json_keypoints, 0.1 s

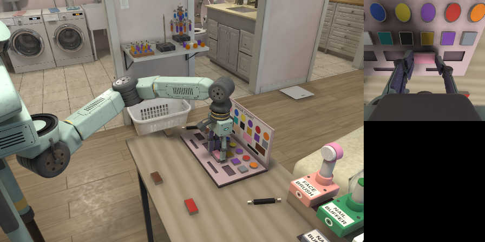R 750 -195 888, -1 0 -100, -22 -97 0, 51. Base. Camera 202 -755 1492, 49 70 -52, 81 -59 -3
{"arm": {"points": [751.2, -195.5, 1008.1, 758.3, -161.1, 888.1, 742.5, -229.8, 888.2]}, "base": [0.0, 0.0, 0.000]}

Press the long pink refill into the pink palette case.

{"arm": {"points": [751.2, -195.5, 1004.1, 756.9, -167.1, 884.1, 743.9, -223.7, 884.2]}}
